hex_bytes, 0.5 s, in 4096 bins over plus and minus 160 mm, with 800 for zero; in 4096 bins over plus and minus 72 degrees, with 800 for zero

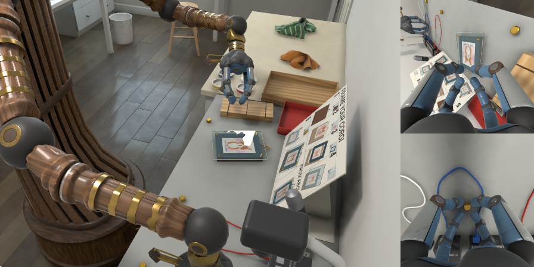R 19 795 357, 0 100 0, 90 0 44, 31, tips 0 -25 179, 26 0 179, 0 25 179, -26 0 179. L 149 686 1045, 2 67 -74, -71 53 46, 28, tips 0 24 179, 23 0 179, 0 -24 178, -23 0 179. Base. Camera 822, 1 63 77, 100 -2 0

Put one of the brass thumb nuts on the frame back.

8037FD85F8017FB802ED78008827FF794800802800799802867800802800800800800800800DB0800800800800800800800800800800800800800800800
